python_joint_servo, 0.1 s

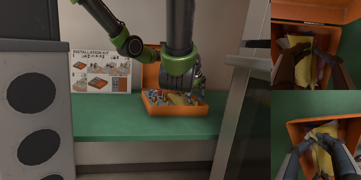R joints -22 24 76 -35 -80 -118, 630 -67 57, 0 1 -100, -77 64 1, 0, tips 0 -8 145, 12 8 147, -12 6 147. L joints -11 42 45 19 -51 142, 756 69 56, 5 7 -100, 76 -65 -1, 5, tips 0 1 143, 12 -21 146, -12 -21 145. Torso joints 668. Base. Camera -174 -384 343, 70 66 -27, 69 -72 5
right.servo_j([-0.382, 0.419, 1.318, -0.608, -1.392, -2.058])
right.gripper.move(0.000)
right.move_thumb(0.000, -0.008, 0.145)
right.move_index(0.012, 0.008, 0.147)
right.move_middle(-0.012, 0.006, 0.147)
left.servo_j([-0.199, 0.730, 0.791, 0.326, -0.887, 2.480])
left.gripper.move(0.005)
left.move_thumb(0.000, 0.001, 0.143)
left.move_index(0.012, -0.021, 0.146)
left.move_middle(-0.012, -0.021, 0.145)
torso.move(0.668)
base.move(0.000, 0.000, 0.000)

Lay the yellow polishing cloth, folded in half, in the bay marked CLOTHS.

right.servo_j([-0.397, 0.414, 1.326, -0.626, -1.405, -2.042])
right.gripper.move(0.022)
right.move_thumb(0.000, -0.024, 0.145)
right.move_index(0.012, 0.023, 0.146)
right.move_middle(-0.012, 0.022, 0.146)
left.servo_j([-0.192, 0.706, 0.834, 0.336, -0.900, 2.477])
left.gripper.move(0.030)
left.move_thumb(0.000, 0.024, 0.146)
left.move_index(0.012, -0.023, 0.146)
left.move_middle(-0.012, -0.022, 0.146)
